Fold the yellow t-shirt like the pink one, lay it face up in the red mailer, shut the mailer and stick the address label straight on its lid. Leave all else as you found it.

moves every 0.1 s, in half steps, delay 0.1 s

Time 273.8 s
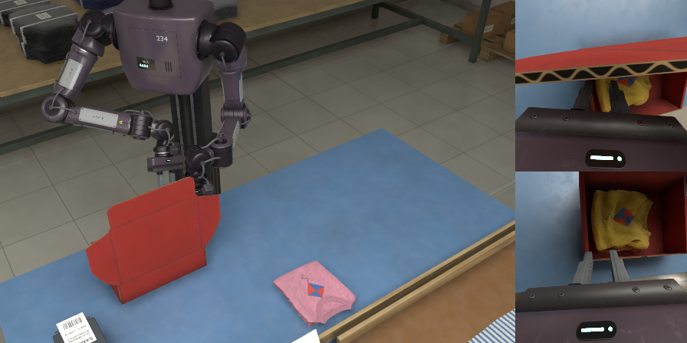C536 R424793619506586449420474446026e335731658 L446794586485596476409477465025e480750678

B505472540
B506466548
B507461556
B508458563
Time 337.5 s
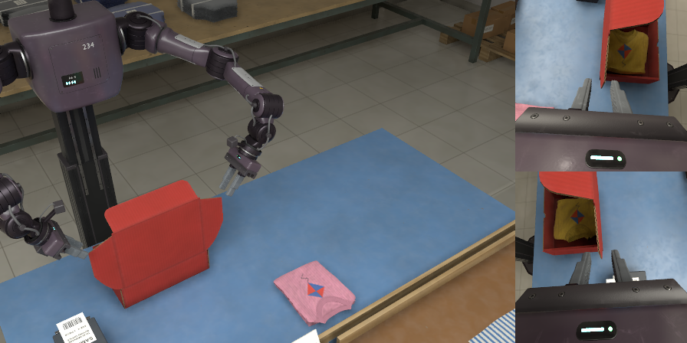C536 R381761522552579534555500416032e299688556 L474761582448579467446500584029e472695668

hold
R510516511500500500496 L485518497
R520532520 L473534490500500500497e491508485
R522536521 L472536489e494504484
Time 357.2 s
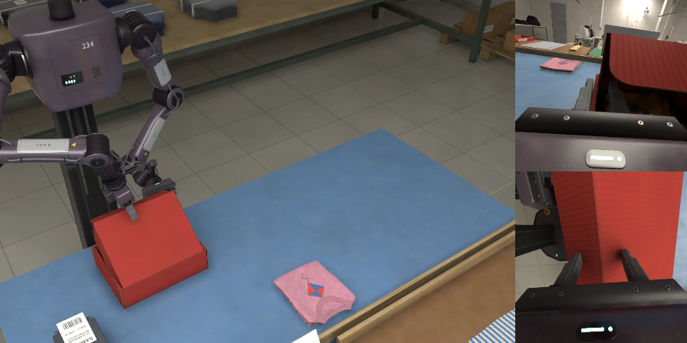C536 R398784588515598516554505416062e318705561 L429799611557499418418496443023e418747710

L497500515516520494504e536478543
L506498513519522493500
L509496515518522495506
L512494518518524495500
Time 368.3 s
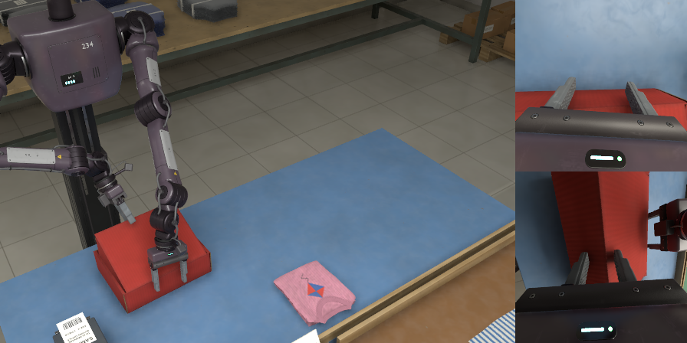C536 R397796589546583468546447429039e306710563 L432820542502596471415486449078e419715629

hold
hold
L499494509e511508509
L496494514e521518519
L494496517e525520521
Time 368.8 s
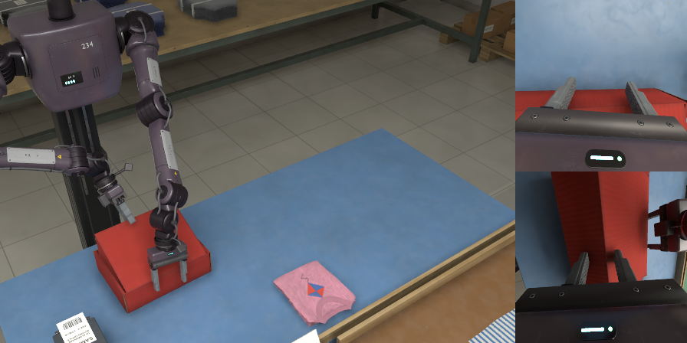C536 R397796589546583468546447429039e306710563 L431820543502596471415486449078e420716630

L494496517e520518518
L495496516e513514516
L492498516e510510511
L492498516
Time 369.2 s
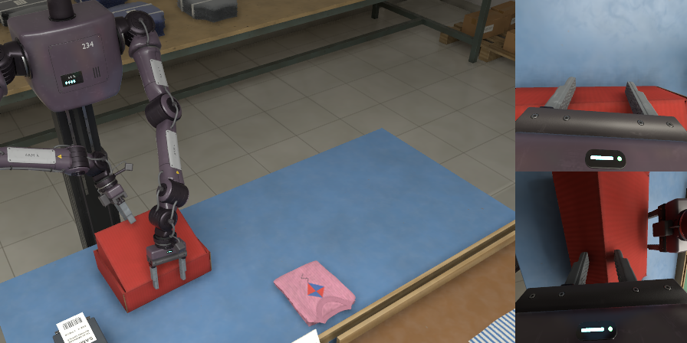C536 R397796589546583468546447429040e306710563 L431819545502596470415486449078e425721636

L491500518
L491500518
L491502518
hold
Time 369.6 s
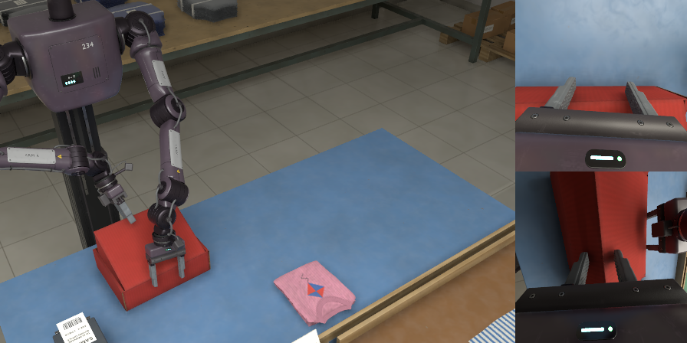C536 R397796590546583469547448429040e306710563 L429819546502595470415486449078e429723639

hold
hold
hold
R503500495
R504500493
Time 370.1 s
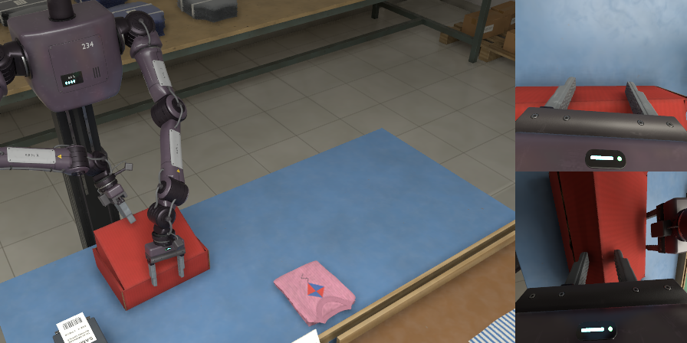C536 R397796590546583469546448429040e306710563 L429819547502595470415486449078e429724640

R504500493
R504498493
hold
hold
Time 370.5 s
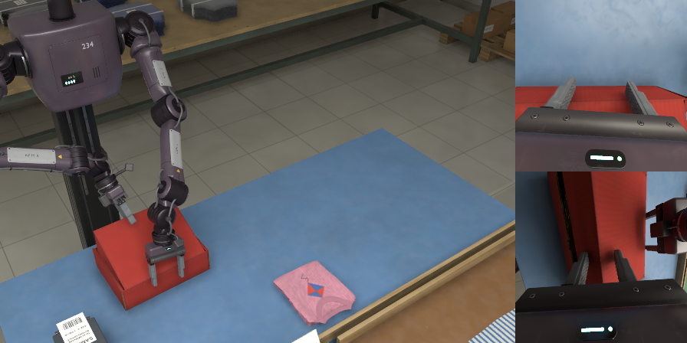C536 R398796589546583469547448429040e306710563 L429819547502595470415486449078e429724640

hold
R502504497495500497500
R501510498493500496500
R500512500493502496500
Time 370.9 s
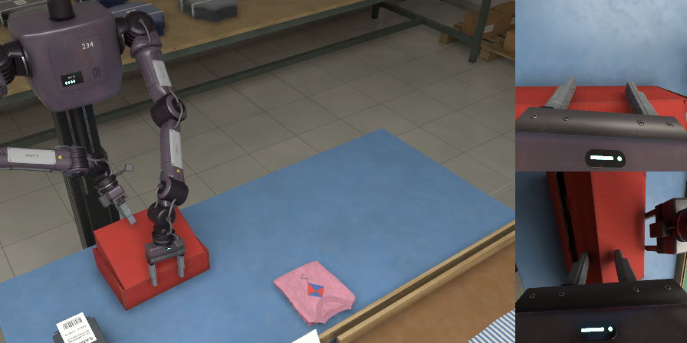C536 R398797589547582468546446429040e307710563 L429819547502595470415486449078e429724640

R500510500493502496500
R499510502493500496500
R499512502491500496500
R499512502491500496500
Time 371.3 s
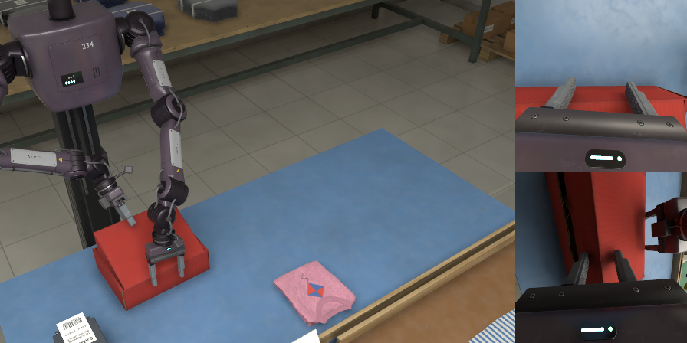C536 R397799589549580464544442431040e309709562 L429819547502595470415486449078e429724640

R500510500493500496500
R500512500493500496500
R500514500492500495500
R499514502492500495500
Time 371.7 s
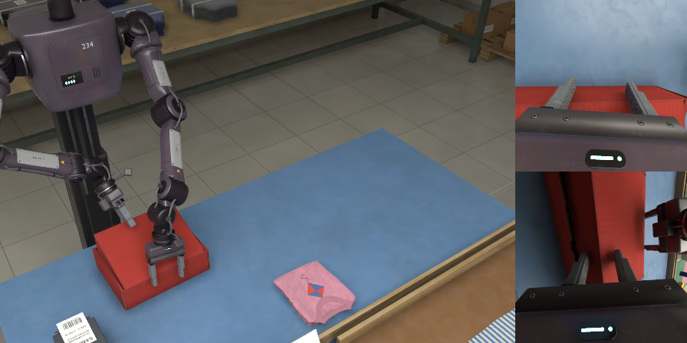C536 R397802590551576460542437435040e315708562 L429819547502595470415486449078e429724640

R500512500493500496500
hold
hold
R501500498
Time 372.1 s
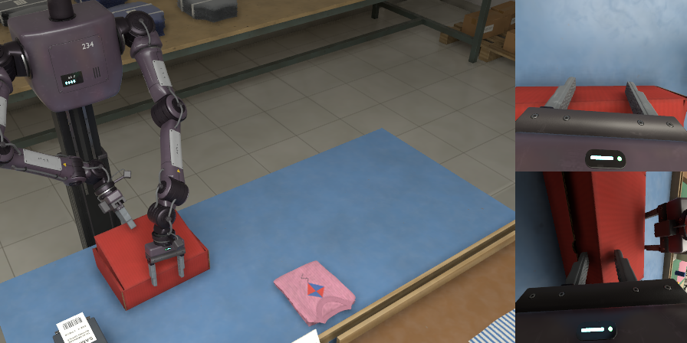C536 R397804590553574458541434437040e320707562 L429819547502595470415486449078e429724640

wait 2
R502500501505502503500
R502498501509502508500
R502498501512500510500
R502498501513500509500
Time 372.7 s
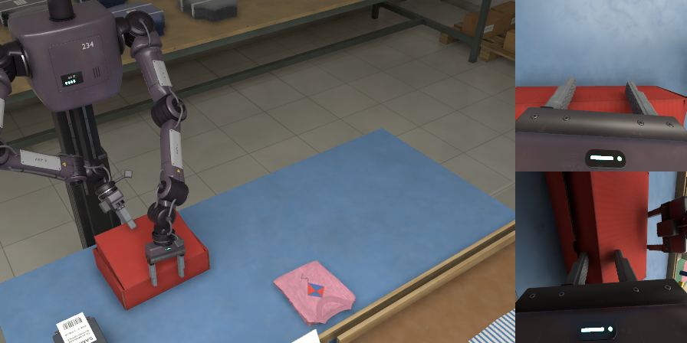C536 R397804591550577460543438434040e316709563 L429819547502595470415486449078e429724640

R501498503513502509500
R499498502514502512500
R499498502512500510500
R499500502511500509504
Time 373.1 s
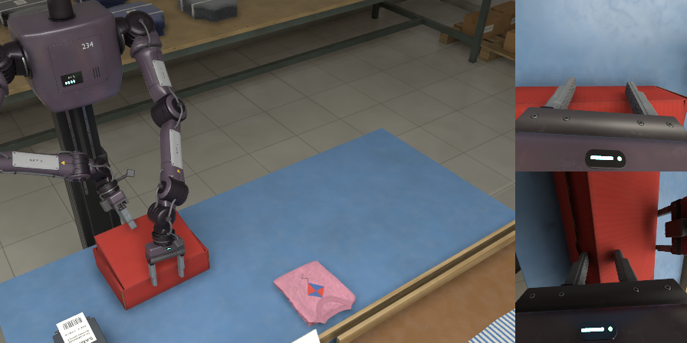C536 R397804591543584469547449428041e308714565 L429819547502595470415486449078e429724640

R499500502512502510500
R498500503511502512506
R498502503510502511500
R498500506511502509508
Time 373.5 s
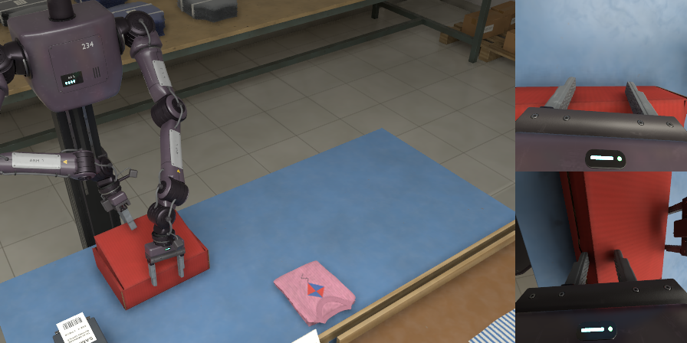C536 R396803591536590476550460423044e307717567 L429819547502596471415486449078e429724640

R496500507511502512500
R495502508511500512506
R496506509511500512500
R495508508511502512500
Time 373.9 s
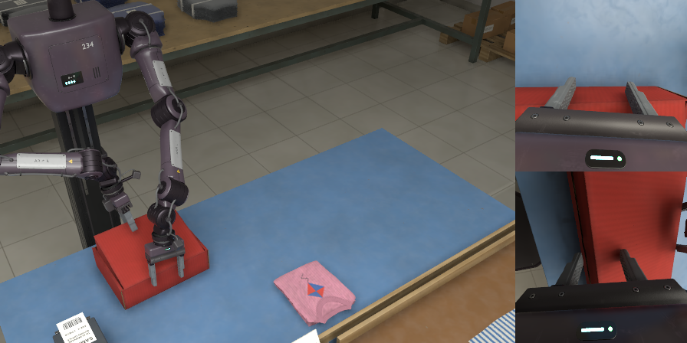C536 R396804592528595484552470420059e310720569 L429820547502596471415486449078e429724640

R495512508508502510500
R496516509502500508503
R497520508500500507500
R498522506501502506500
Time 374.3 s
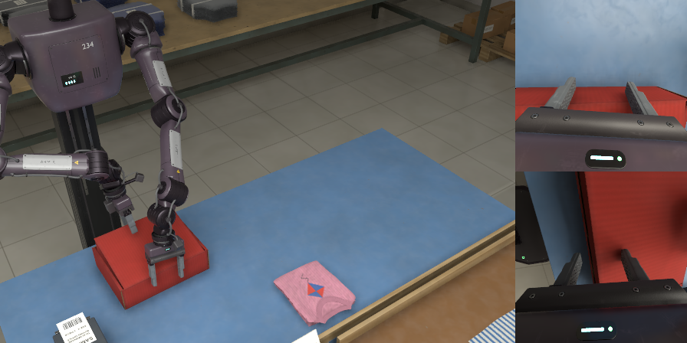C536 R395807593521597488553479418062e313721570 L429820547502596471415486449078e429724640

R498522503501502506500 L499496504
R498520503502500504500
R498518503501500503500
R498518503501500503500
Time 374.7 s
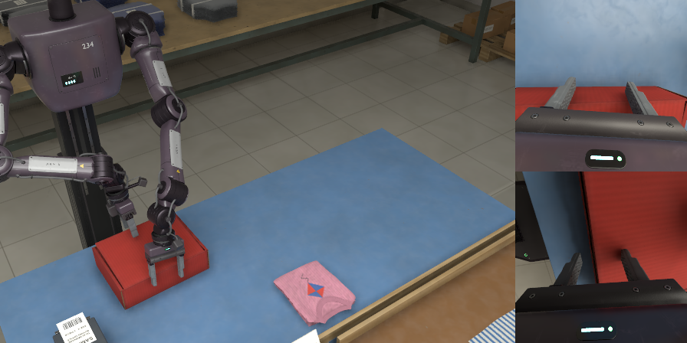C536 R395811594517598489553482418062e316723572 L429820547502596471415486449078e429724640

hold
hold
R499500502
hold
hold
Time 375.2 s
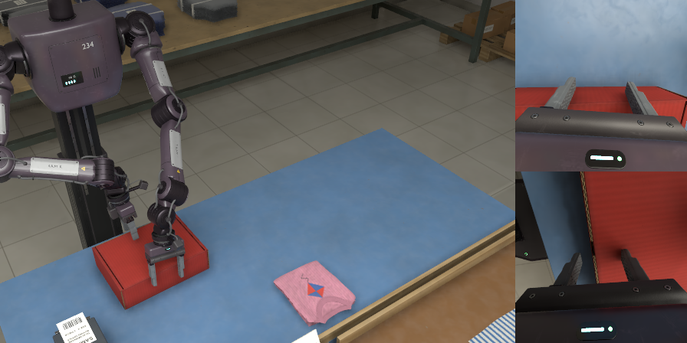C536 R395814594516598489554482418062e317724572 L429820547502596471415486449078e429724640

R499502502
R499504502
R499506502
R499506502
R499506502
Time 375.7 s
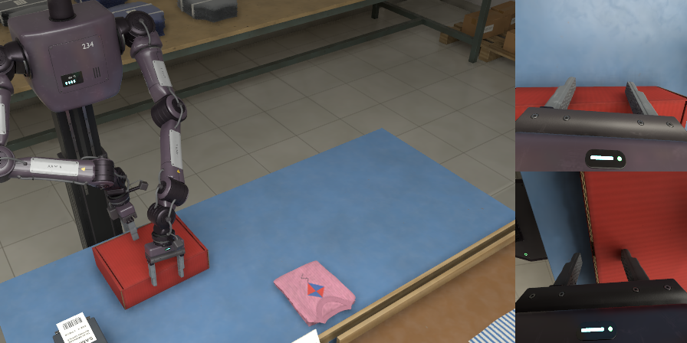C536 R395814594516598489554482418062e316724572 L429820547502596471415486449078e429724640

R499508502
hold
hold
R499494502 L504486498
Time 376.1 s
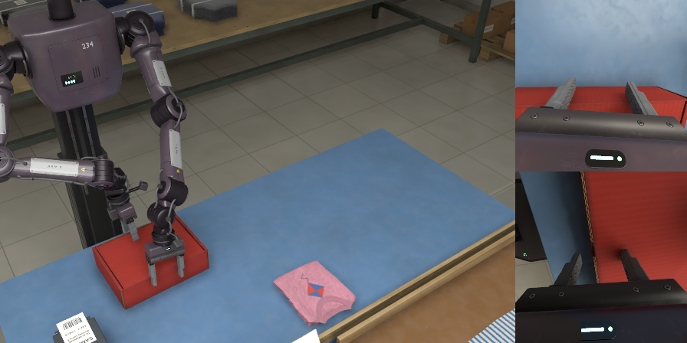C536 R395815594516598489554482418062e316724573 L429819547502596471415486449078e429724640

R499480502502500501497 L510474492
R500470500500500500500e504488491 L511462498498504499500
R497468498497500498496 L506454509498510499495
R493470496495500497500 L509448515497512498500
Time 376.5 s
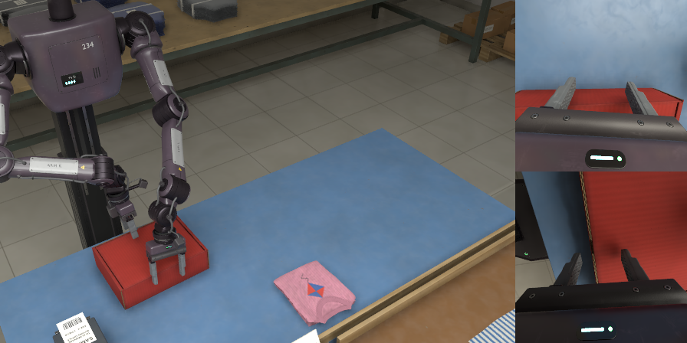C536 R395811594516598489554482418062e316723572 L430815546502596470414486450078e431723640

R492472495495500497500 L508448517497512498500
R488478492495500497500 L509454520498514499500
R489482491493500496496 L510460518499514497495
R489484488492500497500 L511468519496518495500
